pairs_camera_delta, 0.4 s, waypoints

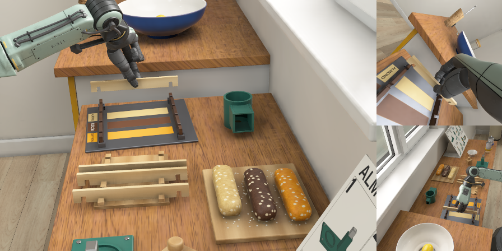R -146 -122 1502, 35 80 49, -14 -47 87, 3, tips 19 45 149, 31 67 150, 8 67 150, -14 51 68. Camera 1433, -4 -90 -44

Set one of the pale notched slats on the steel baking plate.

position x=+0 y=+16 z=+16 rotation rx=+0.5 ry=+0.0 rz=-0.1 grip=-3 thumb thumb_x=+0 thumb_y=+11 thumb_z=-4 index index_x=-1 index_y=-5 index_z=-2 middle middle_x=+0 middle_y=-6 middle_z=-3 ring ring_x=+0 ring_y=+1 ring_z=+0
